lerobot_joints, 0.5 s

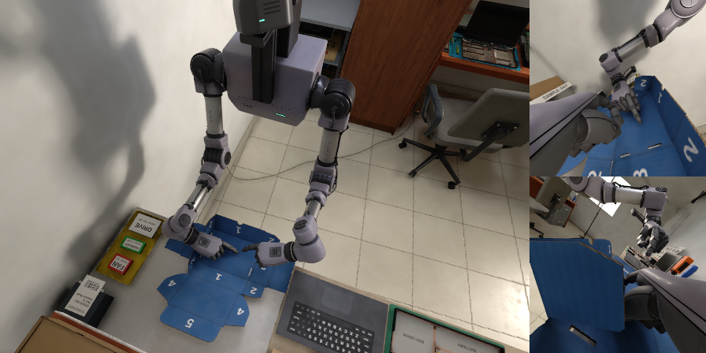R joints 20 -9 79 45 -95 -83, 483 -35 810, -1 28 -96, -2 96 28, 0, tips 33 78 94, 27 114 120, 5 40 64, -11 37 59, -27 36 54. L joints 9 6 109 58 -90 -57, 471 129 899, 11 -32 -94, -29 90 -34, 0, tips 32 -78 95, 26 -110 121, 5 -40 64, -11 -37 59, -27 -36 55. Torso joints 488. Base. Camera 769 242 1921, -51 -18 -84, -35 94 1
{"right_j1.pos": 19.6, "right_j2.pos": -9.4, "right_j3.pos": 78.7, "right_j4.pos": 44.7, "right_j5.pos": -94.8, "right_j6.pos": -82.8, "right_grip.pos": 0, "right_thumb_x.pos": 32.9, "right_thumb_y.pos": 78.2, "right_thumb_z.pos": 94.2, "right_index_x.pos": 26.9, "right_index_y.pos": 114.1, "right_index_z.pos": 119.9, "right_middle_x.pos": 5.0, "right_middle_y.pos": 40.2, "right_middle_z.pos": 64.0, "right_ring_x.pos": -11.2, "right_ring_y.pos": 37.2, "right_ring_z.pos": 58.7, "right_little_x.pos": -26.9, "right_little_y.pos": 36.4, "right_little_z.pos": 54.2, "left_j1.pos": 8.7, "left_j2.pos": 6.1, "left_j3.pos": 108.7, "left_j4.pos": 58.4, "left_j5.pos": -89.7, "left_j6.pos": -56.9, "left_grip.pos": 0, "left_thumb_x.pos": 32.4, "left_thumb_y.pos": -78.2, "left_thumb_z.pos": 94.7, "left_index_x.pos": 26.5, "left_index_y.pos": -110.2, "left_index_z.pos": 121.5, "left_middle_x.pos": 5.0, "left_middle_y.pos": -40.3, "left_middle_z.pos": 63.7, "left_ring_x.pos": -11.2, "left_ring_y.pos": -37.3, "left_ring_z.pos": 58.6, "left_little_x.pos": -26.7, "left_little_y.pos": -35.7, "left_little_z.pos": 54.7, "t1.pos": 487.6, "forward.pos": 0.0, "left.pos": 0.0, "turn_left.pos": 0.0}

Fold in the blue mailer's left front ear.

{"right_j1.pos": 19.2, "right_j2.pos": -10.1, "right_j3.pos": 78.8, "right_j4.pos": 42.6, "right_j5.pos": -94.7, "right_j6.pos": -83.1, "right_grip.pos": 0, "right_thumb_x.pos": 32.5, "right_thumb_y.pos": 78.4, "right_thumb_z.pos": 94.9, "right_index_x.pos": 25.8, "right_index_y.pos": 101.1, "right_index_z.pos": 124.2, "right_middle_x.pos": 5.0, "right_middle_y.pos": 39.9, "right_middle_z.pos": 64.5, "right_ring_x.pos": -11.0, "right_ring_y.pos": 37.2, "right_ring_z.pos": 58.6, "right_little_x.pos": -26.7, "right_little_y.pos": 36.6, "right_little_z.pos": 54.5, "left_j1.pos": -10.3, "left_j2.pos": 23.2, "left_j3.pos": 124.4, "left_j4.pos": 64.1, "left_j5.pos": -65.8, "left_j6.pos": -43.2, "left_grip.pos": 0, "left_thumb_x.pos": 32.4, "left_thumb_y.pos": -77.8, "left_thumb_z.pos": 95.0, "left_index_x.pos": 26.5, "left_index_y.pos": -109.5, "left_index_z.pos": 121.5, "left_middle_x.pos": 5.0, "left_middle_y.pos": -40.6, "left_middle_z.pos": 63.8, "left_ring_x.pos": -11.0, "left_ring_y.pos": -37.6, "left_ring_z.pos": 58.2, "left_little_x.pos": -26.8, "left_little_y.pos": -35.9, "left_little_z.pos": 55.3, "t1.pos": 487.2, "forward.pos": -0.1, "left.pos": 0.0, "turn_left.pos": 0.0}
